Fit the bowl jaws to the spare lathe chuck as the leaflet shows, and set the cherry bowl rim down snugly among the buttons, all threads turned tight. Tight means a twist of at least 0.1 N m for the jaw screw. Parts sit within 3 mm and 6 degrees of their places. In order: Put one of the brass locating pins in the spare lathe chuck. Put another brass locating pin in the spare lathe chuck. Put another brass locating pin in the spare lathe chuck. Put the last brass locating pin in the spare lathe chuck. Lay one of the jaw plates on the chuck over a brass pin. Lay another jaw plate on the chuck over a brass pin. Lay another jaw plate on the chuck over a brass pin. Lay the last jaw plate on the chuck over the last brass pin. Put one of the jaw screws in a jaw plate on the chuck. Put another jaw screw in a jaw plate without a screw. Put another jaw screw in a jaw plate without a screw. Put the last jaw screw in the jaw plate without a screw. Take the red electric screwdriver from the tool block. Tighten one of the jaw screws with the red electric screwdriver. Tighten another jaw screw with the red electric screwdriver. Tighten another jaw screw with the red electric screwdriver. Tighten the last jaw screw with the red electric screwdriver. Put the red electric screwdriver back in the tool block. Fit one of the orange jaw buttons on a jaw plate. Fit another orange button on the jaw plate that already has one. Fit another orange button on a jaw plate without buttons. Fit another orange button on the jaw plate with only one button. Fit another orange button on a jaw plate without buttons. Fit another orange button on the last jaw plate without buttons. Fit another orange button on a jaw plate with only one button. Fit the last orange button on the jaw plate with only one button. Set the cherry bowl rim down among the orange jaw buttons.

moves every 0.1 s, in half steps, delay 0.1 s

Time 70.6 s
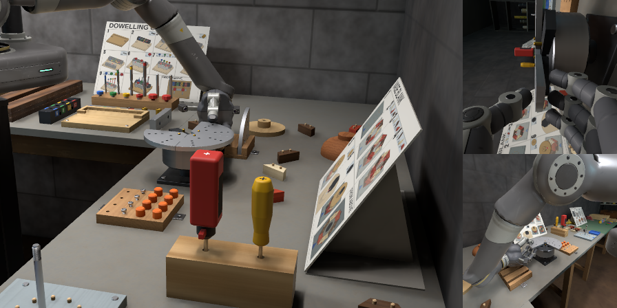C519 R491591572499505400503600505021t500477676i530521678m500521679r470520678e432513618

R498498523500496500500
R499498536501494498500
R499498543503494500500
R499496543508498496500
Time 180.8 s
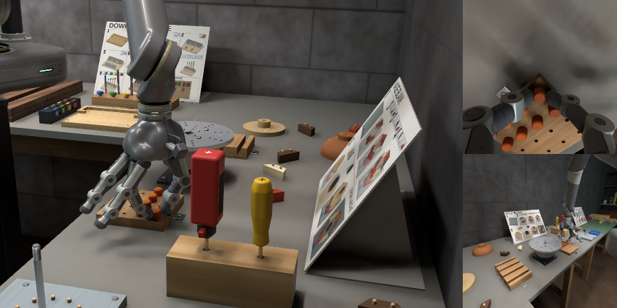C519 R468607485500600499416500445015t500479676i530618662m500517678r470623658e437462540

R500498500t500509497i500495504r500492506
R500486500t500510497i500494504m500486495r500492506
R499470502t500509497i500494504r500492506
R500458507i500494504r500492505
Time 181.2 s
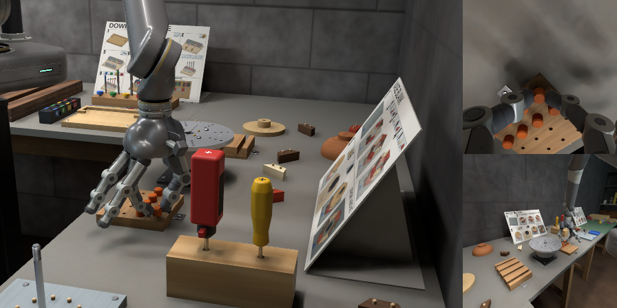C519 R468604485500600499416500445013t500480675i530611668m500516678r470614665e436460541

R504450518i500492505r500492505
R513450541i500492505r500492505
R519452566r500492505
R521456584500500503500i500496502r500492504
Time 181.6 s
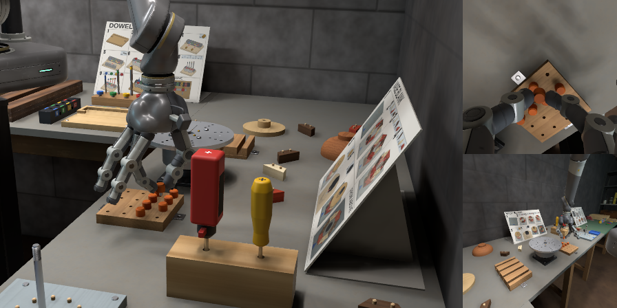C519 R470594491500600499416500445013t500480675i530604672m500516678r470605671e432455546

R524456591r500491504
R524456593
R524456593499500502500i500497501r500496502
R524458593
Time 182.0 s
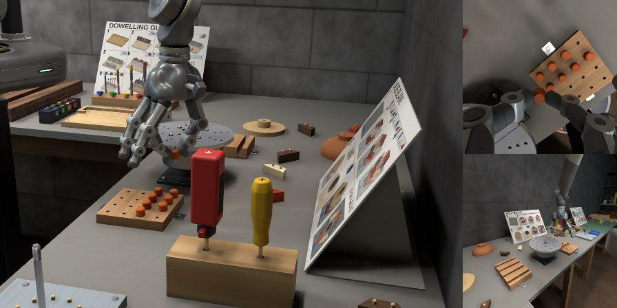C519 R476583514499600499416499445013t500480675i530600674m500516678r470595675e423447564

R526462595500500503500i500497501
R525470596i500496502
R526482597499500502500
R527492600499498502500
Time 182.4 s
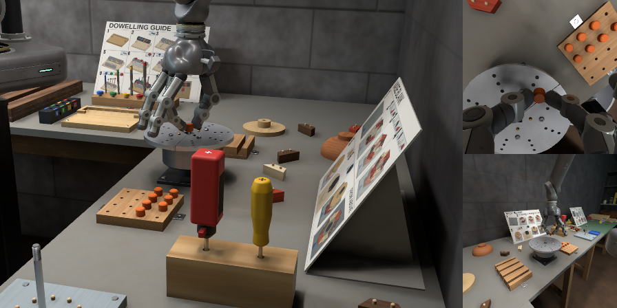C519 R481576536498600498416498446013t500480675i530596676m500516678r470595676e416445576

R526498602500498503500
R527500600
R525502596e496518551
R520508578500500500500e500520544
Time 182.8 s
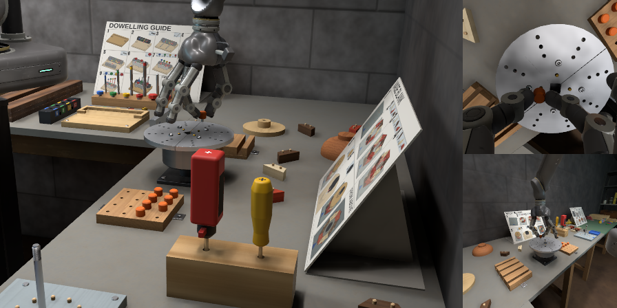C519 R487576558497600498416496445013t500480675i530595677m500516678r470595676e415448587

R514516557e505518528
R507518527e508512513
R503516510e509508504
R500510503
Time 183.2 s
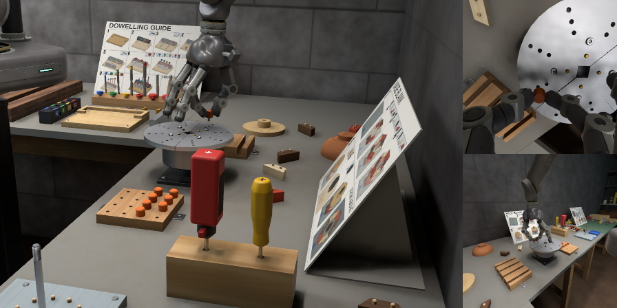C519 R489579566497600498416496445013t500480675i530595677m500516678r470595676e416450591

R500506500
hold
hold
hold
R500502500
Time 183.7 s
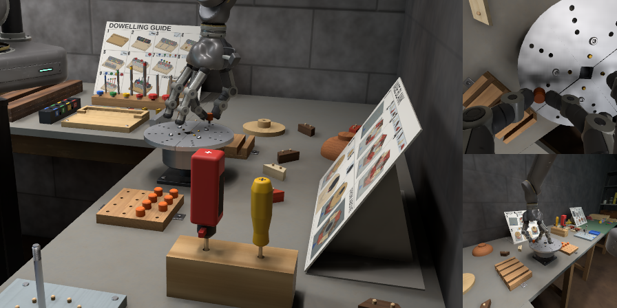C519 R489580566497600498416496445013t500480675i530595677m500516678r470595676e417451591

R499506502
R497510500
R498512499
R500512500
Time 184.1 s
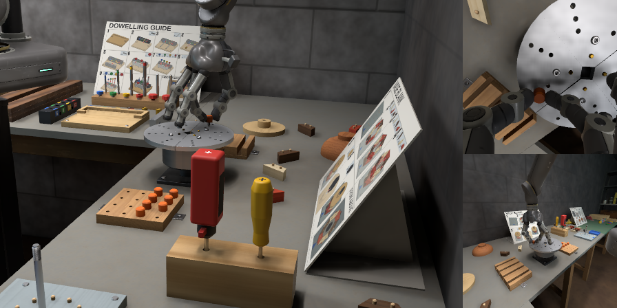C519 R489582567497600498416496445013t500480675i530595677m500516678r470595676e417451592

R500512500
R500508500
hold
hold
